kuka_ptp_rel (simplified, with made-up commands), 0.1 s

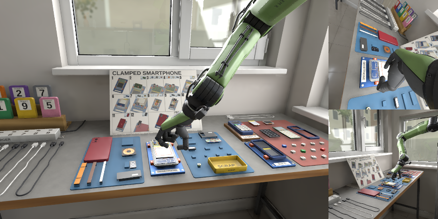R joints -55 71 117 -47 95, 256 -437 54, -8 -1 -100, 85 -52 -7, 15, tips 17 27 106, 17 70 108, 6 44 74, -10 40 66. Torso joints 764. Base. Camera 383 94 375, -16 -93 -32, -99 17 2

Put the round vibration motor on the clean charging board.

PTP_REL {A1 0.39, A2 -1.22, A3 0.90, A4 -3.09, A5 2.09}
GRIP(9.4)
